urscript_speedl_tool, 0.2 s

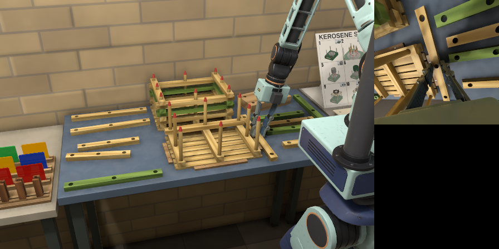R 244 695 1128, -21 98 -5, 95 22 22, 24. Base. Camera 726, 0 51 86, 100 1 0

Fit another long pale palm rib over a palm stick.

speedl(in_tool([-0.001, -0.022, -0.090, 0.00, 0.00, 0.00]), a=5)
rq_move(255)
set_base([0.000, 0.000, 0.00])
